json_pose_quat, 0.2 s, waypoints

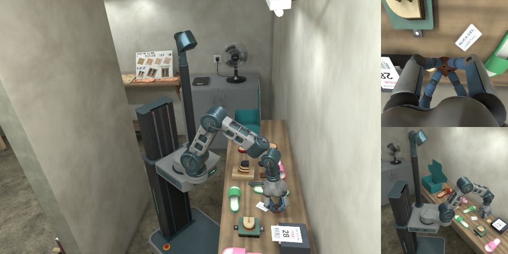R 597 85 73, 12 4 -99, 8 100 5, 30, tips 0 -23 157, 23 0 157, 0 27 157, -22 0 157. Base. Camera 1125 -752 1073, -69 53 -50, 65 75 -11
{"arm": {"position": [0.597, 0.085, 0.073], "rotation": [0.057, 0.042, 0.997, 0.021], "gripper": 0.030, "thumb": [0.000, -0.023, 0.157], "index": [0.023, 0.000, 0.157], "middle": [0.000, 0.027, 0.157], "ring": [-0.022, 0.000, 0.157]}, "base": [0.000, 0.000, 0.000]}

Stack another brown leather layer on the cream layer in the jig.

{"arm": {"position": [0.578, 0.033, 0.095], "rotation": [0.080, -0.112, 0.990, 0.014], "gripper": 0.016, "thumb": [0.000, -0.005, 0.148], "index": [-0.004, 0.000, 0.142], "middle": [0.000, 0.000, 0.143], "ring": [0.004, 0.000, 0.142]}}
